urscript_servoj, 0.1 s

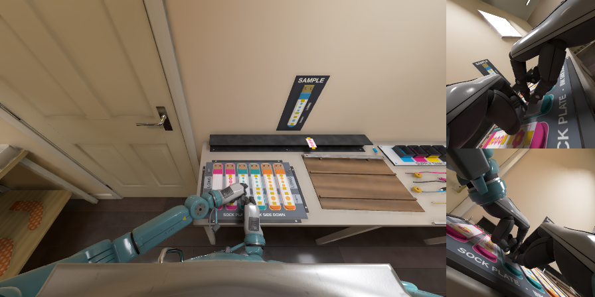R joints 7 25 -80 95 99 82 -66, 335 -94 30, 76 0 -64, 64 -12 76, 0, tips 15 42 124, 17 53 126, 7 44 67. L joints 15 16 -58 86 -117 9 135, 371 -89 19, 29 -51 -81, -40 70 -59, 0, tips 21 -44 80, 17 -47 124, 6 -43 75. Torso joints 426. Base. Head 0 50. Camera 111 0 628, 64 0 -77, 0 -100 0
servoj([0.1184, 0.4402, -1.3985, 1.6600, 1.7304, 1.4280, -1.1518]) # right
rq_move(255) # right
set_thumb([0.015, 0.042, 0.124]) # right
set_index([0.017, 0.053, 0.126]) # right
set_middle([0.007, 0.044, 0.067]) # right
servoj([0.2685, 0.2855, -1.0075, 1.5082, -2.0467, 0.1589, 2.3628]) # left
rq_move(255) # left
set_thumb([0.021, -0.044, 0.080]) # left
set_index([0.017, -0.047, 0.124]) # left
set_middle([0.006, -0.043, 0.075]) # left
set_torso([0.426])
set_base([0.000, 0.000, 0.0000])
set_head([0.0013, 0.8724])

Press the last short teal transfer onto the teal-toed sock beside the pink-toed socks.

servoj([0.1189, 0.4405, -1.3982, 1.6601, 1.7316, 1.4270, -1.1515]) # right
set_thumb([0.016, 0.044, 0.124]) # right
set_index([0.017, 0.050, 0.125]) # right
servoj([0.3093, 0.3094, -1.0779, 1.4750, -1.9625, 0.0999, 2.3279]) # left
set_thumb([0.021, -0.045, 0.080]) # left
set_index([0.017, -0.048, 0.124]) # left
set_middle([0.006, -0.044, 0.075]) # left
set_head([0.0001, 0.8711])
